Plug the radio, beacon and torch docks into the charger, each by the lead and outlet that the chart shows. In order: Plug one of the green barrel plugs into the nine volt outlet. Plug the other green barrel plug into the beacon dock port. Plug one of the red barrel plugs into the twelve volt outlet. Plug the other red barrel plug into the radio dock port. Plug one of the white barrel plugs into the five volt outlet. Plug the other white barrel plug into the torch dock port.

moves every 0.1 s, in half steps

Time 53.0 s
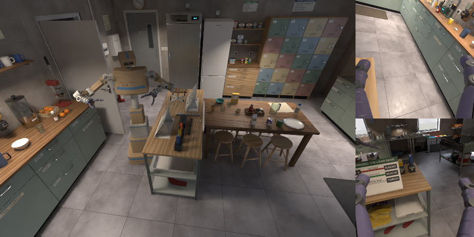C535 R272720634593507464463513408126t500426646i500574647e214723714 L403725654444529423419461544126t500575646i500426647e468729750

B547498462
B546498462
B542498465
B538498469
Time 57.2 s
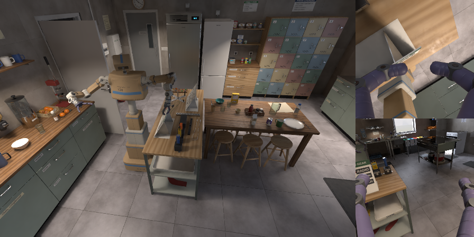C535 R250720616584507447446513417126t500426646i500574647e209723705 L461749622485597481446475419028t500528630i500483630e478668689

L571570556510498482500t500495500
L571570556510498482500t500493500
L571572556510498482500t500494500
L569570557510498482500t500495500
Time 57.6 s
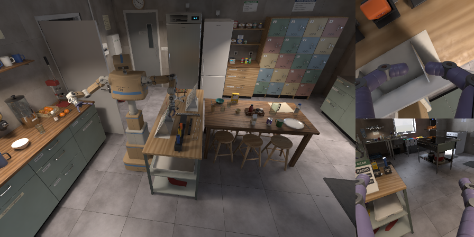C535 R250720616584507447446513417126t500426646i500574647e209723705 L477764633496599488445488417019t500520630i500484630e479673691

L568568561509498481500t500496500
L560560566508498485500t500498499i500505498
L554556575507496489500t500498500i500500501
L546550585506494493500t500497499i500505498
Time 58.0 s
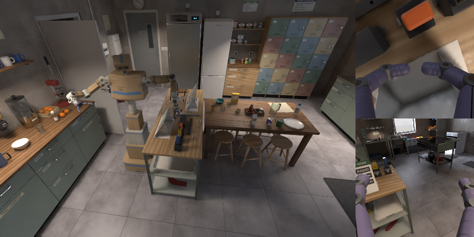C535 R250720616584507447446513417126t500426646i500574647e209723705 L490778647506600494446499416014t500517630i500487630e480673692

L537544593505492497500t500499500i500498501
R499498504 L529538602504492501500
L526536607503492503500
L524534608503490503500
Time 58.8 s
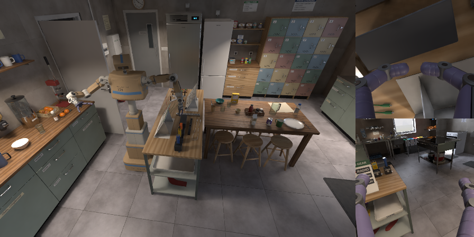C535 R250720616584507447446513417126t500426646i500574647e209723705 L502795689504600501457503410014t500516630i500485630e480672697

L508528605501478502500
L492522603501466504500
L478516602501456504500
L461510602503442505500
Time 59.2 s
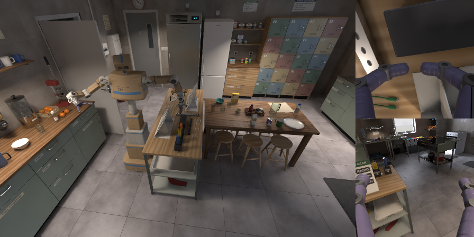C535 R250720616584507447446513417126t500426646i500574647e209723705 L501800708501600502475503403014t500516630i500485630e481678699

L446506598503430505500
L436502596503422505500
L431502591501422504500
L425508581501422504500
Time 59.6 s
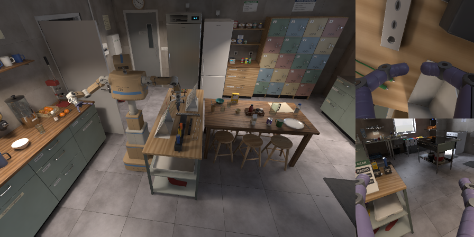C535 R250720616584507447446513417126t500426646i500574647e209723705 L488802729496600503530505405014t500516630i500485630e482684701

L418516567499422504500
L413524545495426503500
L408530532491428502500
L411538522490436500500
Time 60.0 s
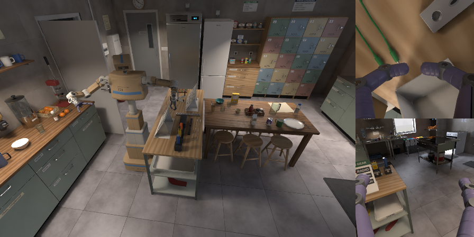C535 R250720616584507447446513417126t500426646i500574647e209722705 L471807739493600497575504434014t500516630i500485630e481697705

L423540514490446500500
L440536510492458500500
L456530510494470501500
L477522511496484499500
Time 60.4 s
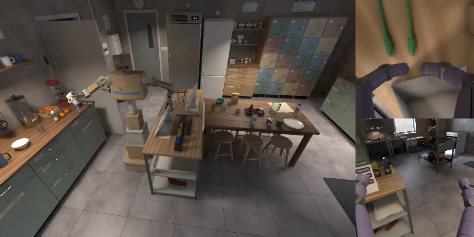C535 R250720616584507447446513417126t500426646i500574647e209722705 L459814741495599490591501458014t500516630i500485630e477710711

L492514508498492500500
hold
hold
hold
hold
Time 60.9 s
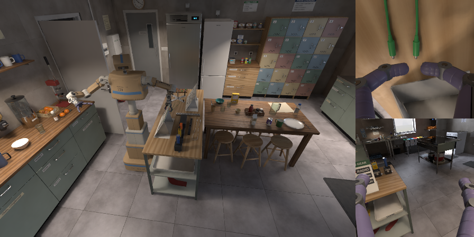C535 R250720616584507447446513417126t500426646i500574647e209723705 L457816742496599489593500463014t500516630i500485630e476713713

hold
L501498502
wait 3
L500506500500502500500
L502518500500504500500
L502534499500506500500
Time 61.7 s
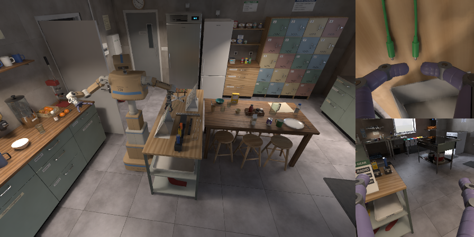C535 R250720616584507447446513417126t500426646i500574647e209723705 L457818742496599489593500462014t500516630i500485630e475713713

L502546499500506500500
L502546499500506500500
L502540500
L501530502
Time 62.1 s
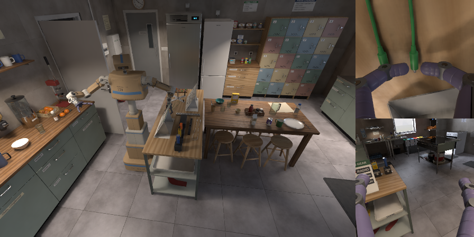C535 R250720616584507447446513417126t500426646i500574647e209723705 L457827742495599489591500459014t500516630i500485630e472719714

L501520502
L500512502
L500508502
Lt500501501
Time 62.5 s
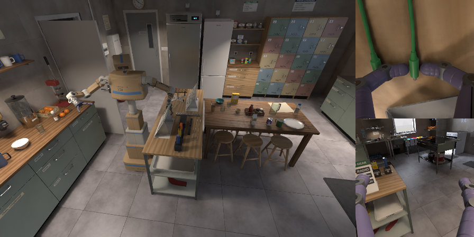C535 R250720616584507447446513417126t500426646i500574647e209722705 L457830742495599489591500459014t500515629i500485629e471721715

hold
Lt500501502i500499502
hold
Lt500497502i500503502
Lt500496501
Li500504501
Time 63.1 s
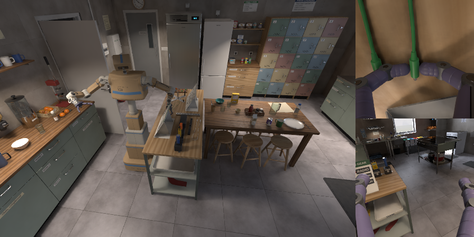C535 R250720616584507447446513417126t500426646i500574647e209723705 L457830742495599489591500459010t500513629i500487630e471721715

Lt500502501i500500501
Lt500496497i500509495
Lt500490494i500518489
L502502500t500485491i500523484
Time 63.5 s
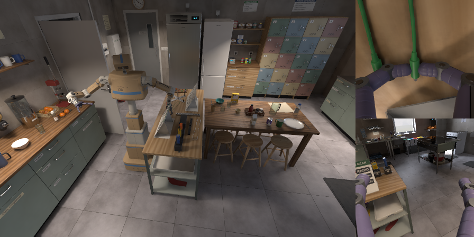C535 R250720616584507447446513417126t500426646i500574647e209723705 L457830742495599489591500459006t500512628i500489628e471721715

L500494500i500521486
L500484500t500485492i500522486
L504472501500498500500
L510464500502494500500i500523485
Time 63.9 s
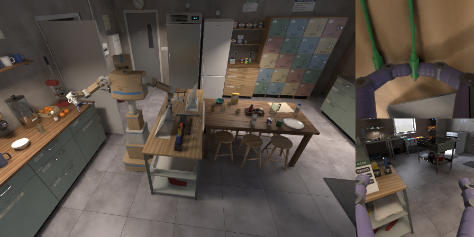C535 R250720616584507447446513417126t500426646i500574647e209723705 L458828742495599489591500459005t500511628i500489629e472719714

L522454495503482503500
L535448490505472505500
L552446480507458506500
L565448468511446507500
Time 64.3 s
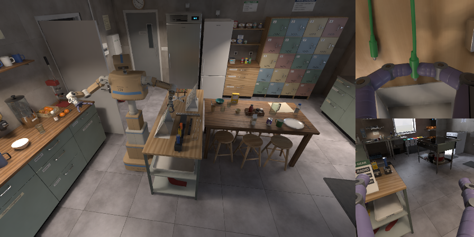C535 R250720616584507447446513417126t500426646i500574647e209723705 L465818740495600492597503478005t500511628i500489629e477708710

L573452454511438507500
L580456441509434506500
L578462432509434506500
L574468423507434504500
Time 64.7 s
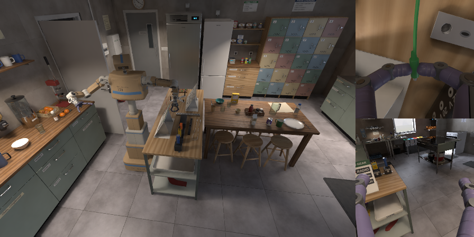C535 R250720616584507447446513417126t500426646i500574647e209723705 L478810730493600496598507517005t500511628i500489629e481692702

L563472416505434503500
L556476413505434503500
L543480407505436505500
L526484401504436507500
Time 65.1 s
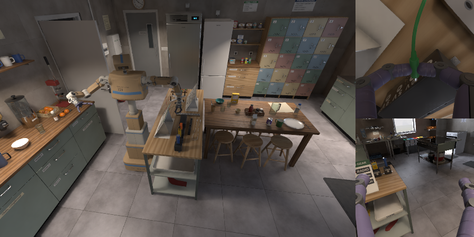C535 R250720616584507447446513417126t500426646i500574647e209723705 L492805710492600497576509565005t500511628i500489629e481682699

L506490399503442507500
L491498399500446508500
L477508406501452504500
L469520414500456498500
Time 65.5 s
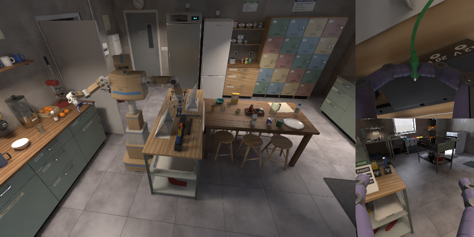C535 R250720616584507447446513417126t500426646i500574647e209723705 L492804689489599494545511589005t500511628i500489629e481681698

L466532426503460488500
L469540439504464482500
L479546458505472479500
L488548472505478479500
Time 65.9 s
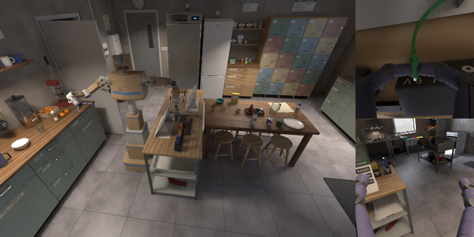C535 R250720616584507447446513417126t500426646i500574647e209723705 L486813676501600495521505598005t500511628i500489629e481689696

L496540483504486482500
L500532490503492488500
L503520497501496494500
L504512501
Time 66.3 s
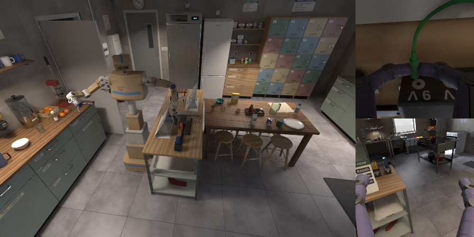C535 R250720616584507447446513417126t500426646i500574647e209723705 L486820673510600498514501599005t500511628i500489629e480698694

L501504502
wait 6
L500496502
hold
hold
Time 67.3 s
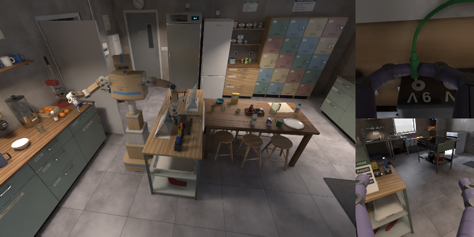C535 R250720616584507447446513417126t500426646i500574647e209723705 L487821673510600498514500599005t500511628i500489629e479698694

hold
L501500504
L504502507
L506504508
L507502506
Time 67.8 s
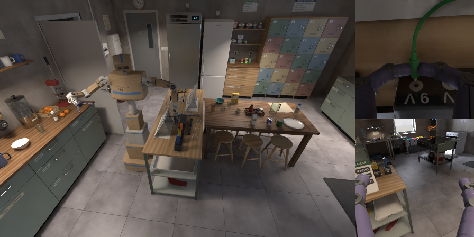C535 R250720616584507447446513417126t500426646i500574647e209723705 L488822674510600498514501599005t500511628i500489629e479699694

L509498504
L510496502
L510498500
L508498500
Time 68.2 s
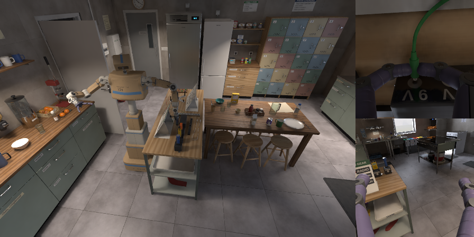C535 R250720616584507447446513417126t500426646i500574647e209723705 L490822674510600498514500599005t500511628i500489629e479699694

L508498500
L508496500
L506498501
L508498502500498500500
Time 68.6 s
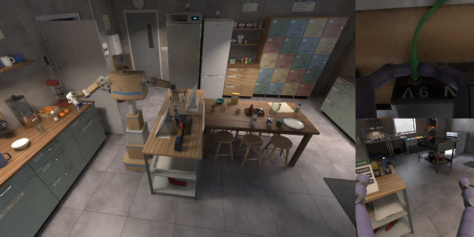C535 R250720616584507447446513417126t500426646i500574647e209723705 L491822673510600498514500599005t500511628i500489629e479699694

L508498502
L510498500
L510498500
L512498501
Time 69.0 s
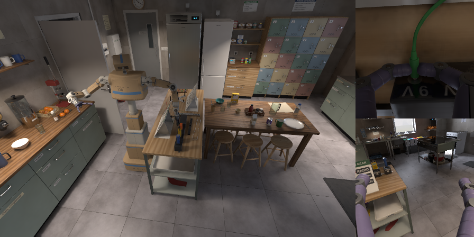C535 R250720616584507447446513417126t500426646i500574647e209723705 L491822673509600498514500599005t500511628i500489629e479699694

L514498501
L516498500
L518498500
L521498499
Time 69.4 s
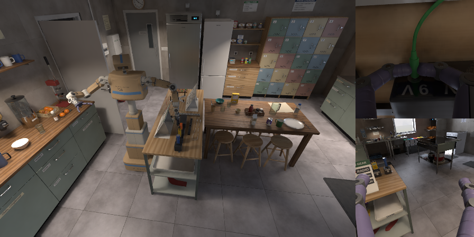C535 R249720616584507447446513417126t500426646i500574647e209723705 L492822673509600498514500599005t500511628i500489629e479700694

L523498499
L521498499
L523498499
L525498500
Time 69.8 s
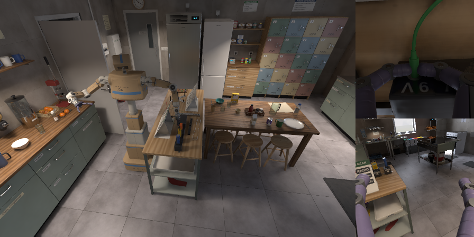C535 R249720616584507447446513417126t500426646i500574647e209723705 L493822673509600498514500599005t500511628i500489629e479700694

hold
L504500501500500500500
hold
hold
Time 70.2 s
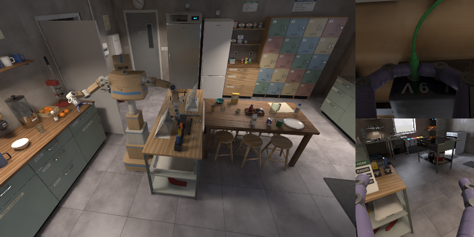C535 R250720616584507447446513417126t500426646i500574647e209723705 L493822673509600499514500599005t500511628i500489629e479700694

hold
hold
hold
L501498502499500498500
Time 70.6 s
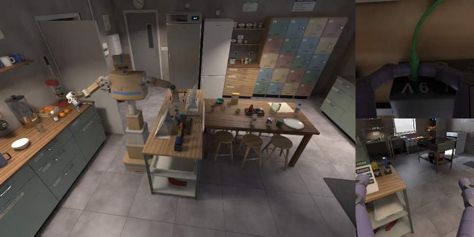C535 R250720616584507447446513417126t500426646i500574647e209723705 L493822673509600499514500599005t500511628i500489629e479700694

L497498503
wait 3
Lt500489493i500518488
Lt500496498i500507497
Lt500501500i500499500
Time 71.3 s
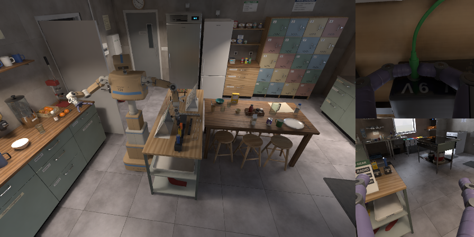C535 R250720616584507447446513417126t500426646i500574647e209723705 L493822673510600498514501599006t500511629i500489630e479699694

Lt500503500i500498500
Lt500503500i500498500
hold
L498498501
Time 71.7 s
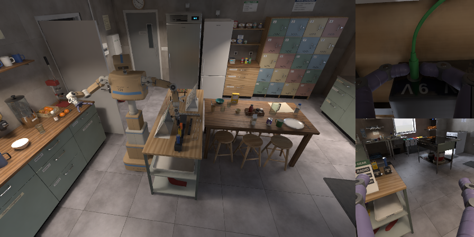C535 R250720616584507447446513417126t500426646i500574647e209723705 L492822673510600498514501599011t500514629i500486630e479699694

L496492501
L493486503
L490474506500502502500
L487466511498504501500t500501500i500499500
